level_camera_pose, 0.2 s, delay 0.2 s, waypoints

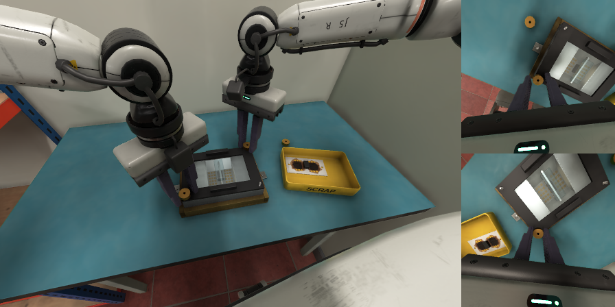R 46 332 343, 0 100 0, -81 0 59, 23. L -99 332 194, 0 100 0, 70 0 72, 33. Base. Camera 404, 0 73 68, 100 0 0
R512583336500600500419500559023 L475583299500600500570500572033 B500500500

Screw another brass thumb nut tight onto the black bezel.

R512583336500600500455500589014 L475583299500600500529501596033 B501500500
